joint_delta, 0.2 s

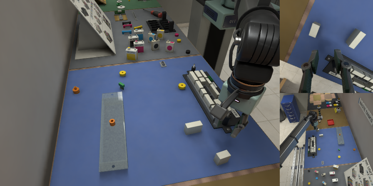R joints 31 95 223 225 0 -95 24, 821 -470 84, 0 0 -100, -83 -56 0, 34. Torso joints 567. Base. Camera 1093 -734 480, -74 11 -66, 17 98 -2

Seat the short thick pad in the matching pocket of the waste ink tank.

R496496520520499508709500
